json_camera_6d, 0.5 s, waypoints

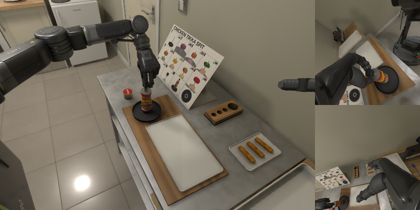R 236 -19 271, -27 -13 95, 95 15 28, 96, tips 15 -12 123, 21 106 124, 4 106 125, -13 107 122, -28 104 102. L -49 -95 785, -1 71 70, -40 -65 65, 23, tips 17 -28 124, 24 -66 125, 6 -66 125, -10 -42 56, -22 -42 51. Camera 675, 2 -72 -70
{"right": {"position": [0.236, -0.019, 0.271], "rotation": [0.177, -0.980, -0.088, 0.948, 0.145, 0.285], "gripper": 0.096, "thumb": [0.015, -0.012, 0.123], "index": [0.021, 0.106, 0.124], "middle": [0.004, 0.106, 0.125], "ring": [-0.013, 0.107, 0.122], "little": [-0.028, 0.104, 0.102]}, "left": {"position": [-0.049, -0.095, 0.785], "rotation": [-0.919, 0.275, -0.284, -0.395, -0.648, 0.651], "gripper": 0.023, "thumb": [0.017, -0.028, 0.124], "index": [0.024, -0.066, 0.125], "middle": [0.006, -0.066, 0.125], "ring": [-0.010, -0.042, 0.056], "little": [-0.022, -0.042, 0.051]}}

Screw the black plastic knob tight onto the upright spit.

{"right": {"position": [0.236, -0.019, 0.271], "rotation": [0.176, -0.980, -0.090, 0.948, 0.144, 0.285], "gripper": 0.096, "thumb": [0.015, -0.012, 0.123], "index": [0.021, 0.106, 0.124], "middle": [0.004, 0.106, 0.125], "ring": [-0.013, 0.107, 0.122], "little": [-0.028, 0.104, 0.102]}, "left": {"position": [-0.050, -0.094, 0.785], "rotation": [-0.989, 0.095, -0.116, -0.149, -0.695, 0.703], "gripper": 0.009, "thumb": [0.014, -0.039, 0.121], "index": [0.023, -0.059, 0.123], "middle": [0.006, -0.062, 0.124], "ring": [-0.011, -0.042, 0.056], "little": [-0.021, -0.041, 0.052]}}
